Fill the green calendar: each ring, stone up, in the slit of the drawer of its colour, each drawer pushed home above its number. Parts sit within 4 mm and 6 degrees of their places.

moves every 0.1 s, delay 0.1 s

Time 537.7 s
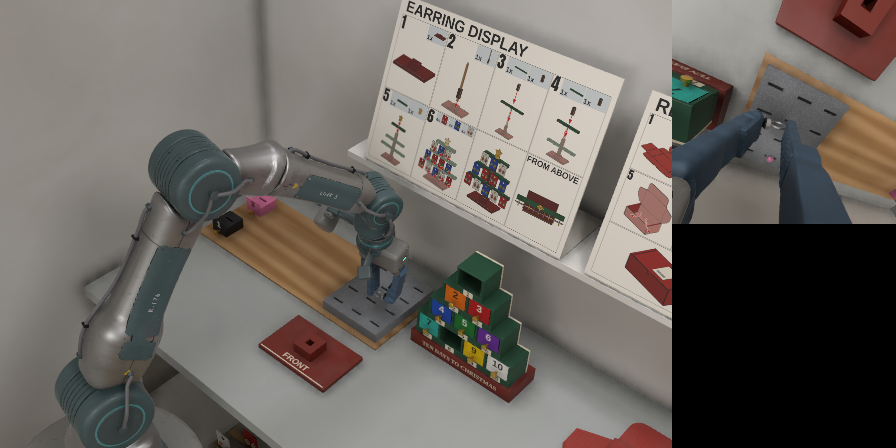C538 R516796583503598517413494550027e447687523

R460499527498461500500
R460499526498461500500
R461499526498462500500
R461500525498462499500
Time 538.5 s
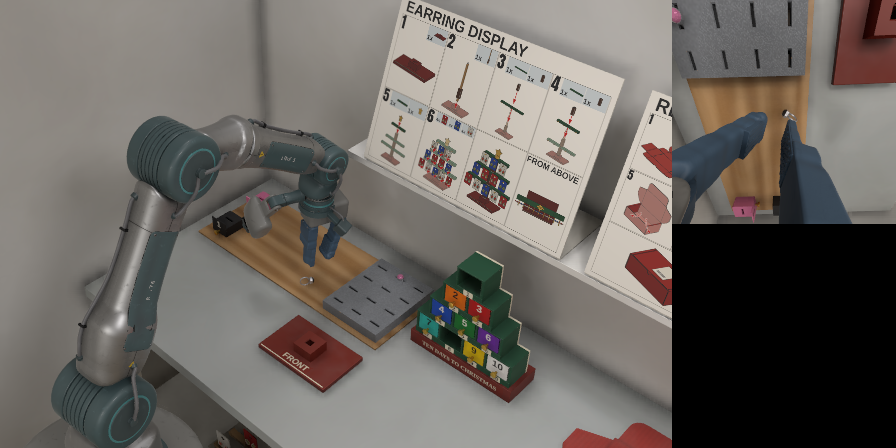C538 R483795606492600505420497440023e437688536

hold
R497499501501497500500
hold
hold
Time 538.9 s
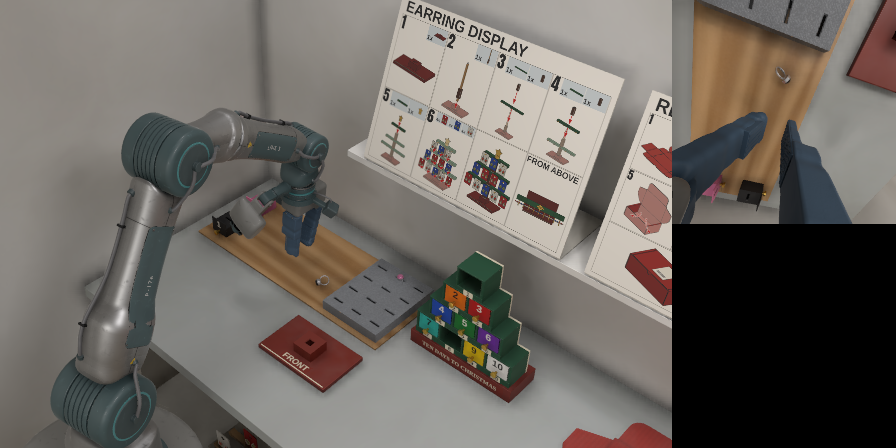C538 R477796611492600503434497425023e436688538

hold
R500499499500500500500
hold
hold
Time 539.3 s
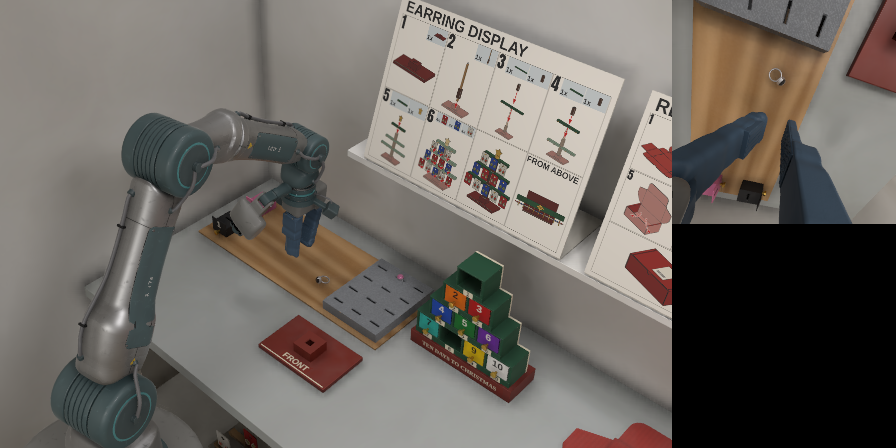C538 R478796610491600504434497425023e436688538

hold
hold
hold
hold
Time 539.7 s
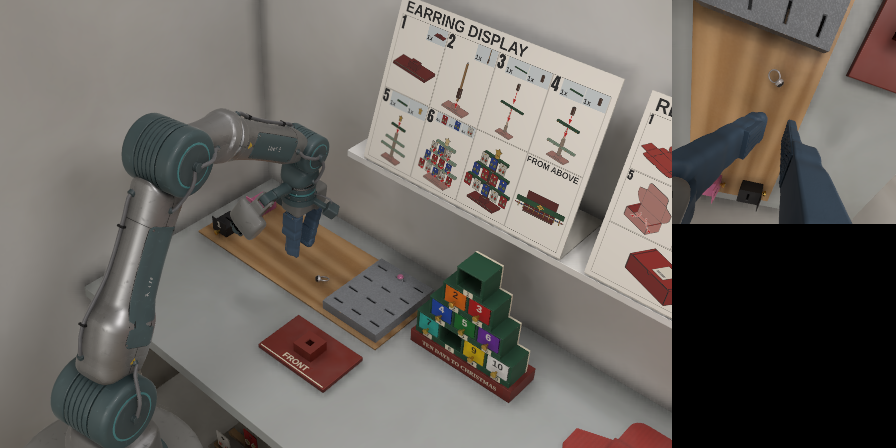C538 R478796610491600504434497425023e436688538

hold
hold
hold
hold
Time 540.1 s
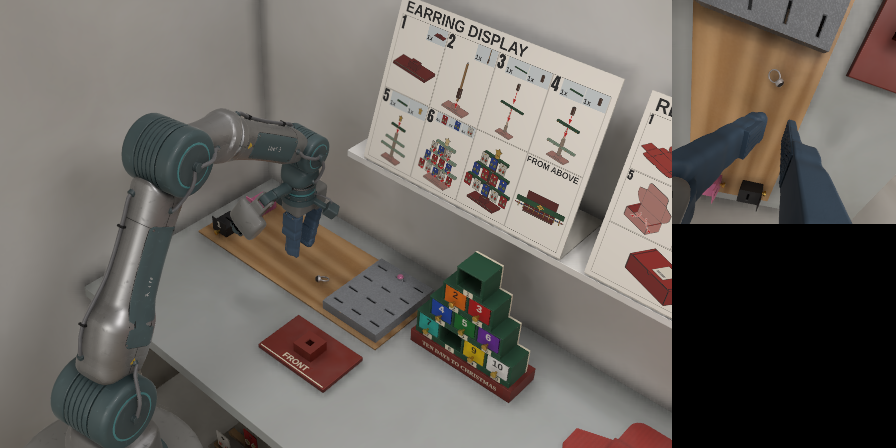C538 R478796610491600504434497425023e436688538

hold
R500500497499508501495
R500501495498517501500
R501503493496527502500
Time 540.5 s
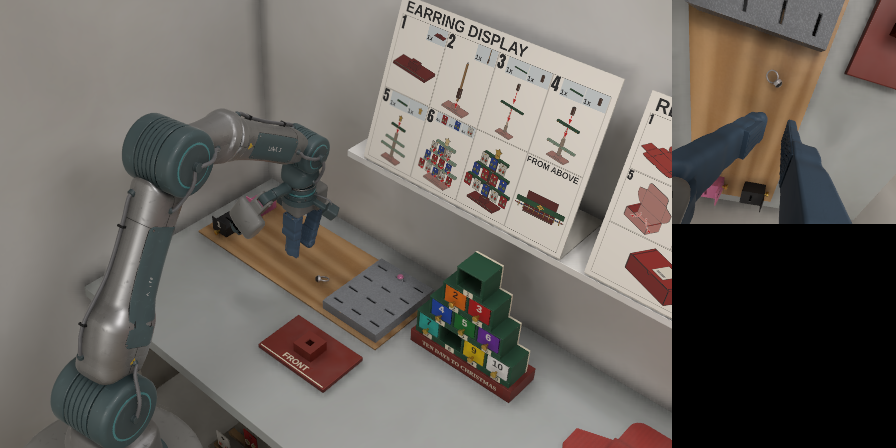C538 R478796610491600503428496430023e436688538

R501504492496532504500
R502505492496535505500
R502505493497536505500
R503504494497536505500
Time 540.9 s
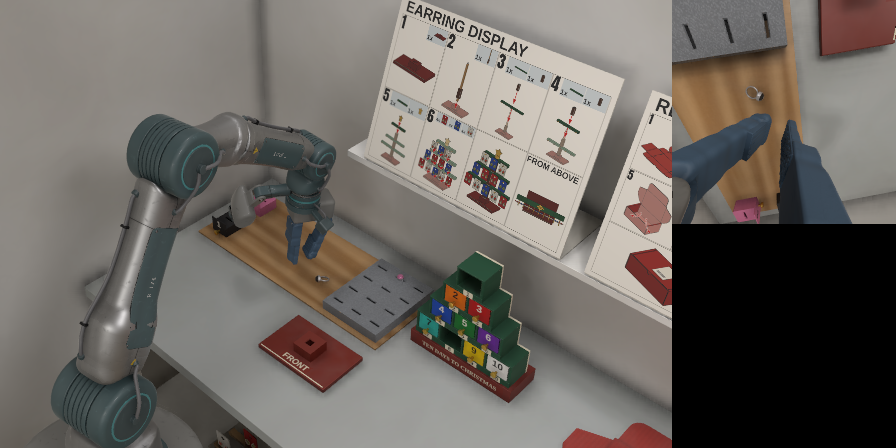C538 R478798607487599503406489469018e437689538

R504504495498536506500
R505504496499536506500
R505505497499536506500
R505504498500536506500
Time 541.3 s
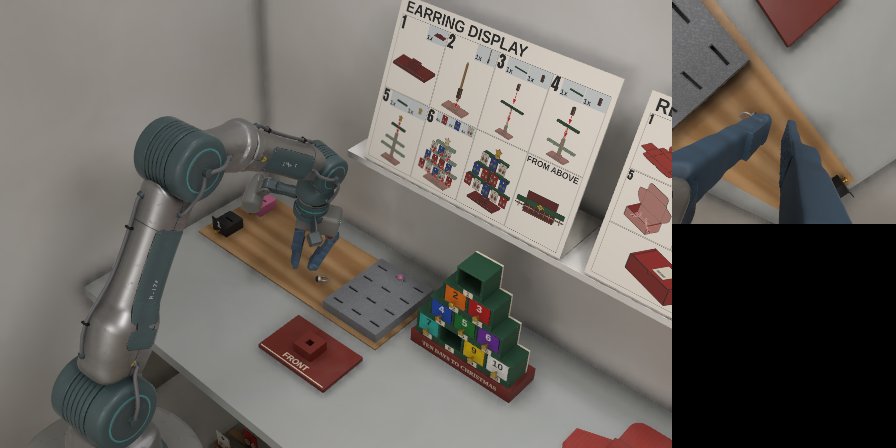C538 R481801606481598509406479526018e441689536

R506504498501536506500
R507503499502536505500
R508503500503535505500
R507503501503533504500
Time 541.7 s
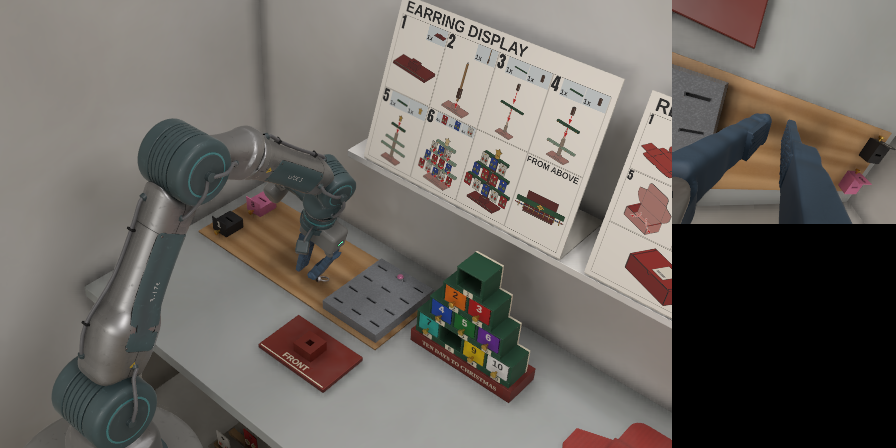C538 R483803605480596519428472564018e442689534

R508503501503530504500
R506502501503525503500
R505502500503520502500
R504500500502514500500
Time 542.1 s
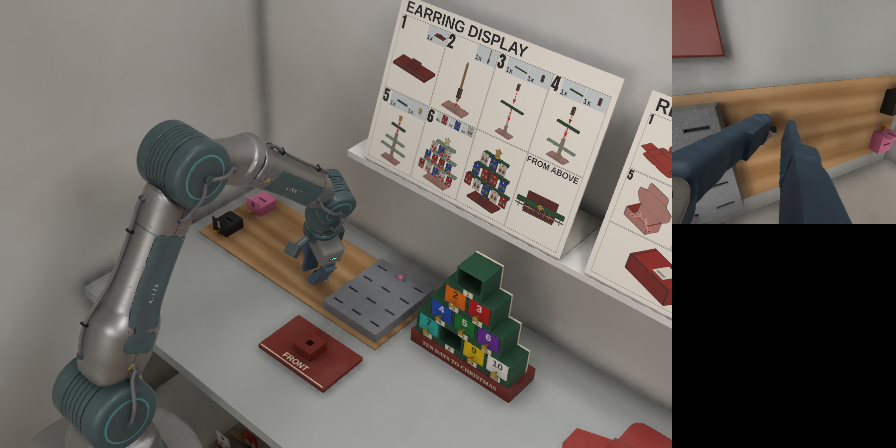C538 R486804606485594531460466585018e442688531

R503500500501509500500
R501499500501504500500
hold
hold
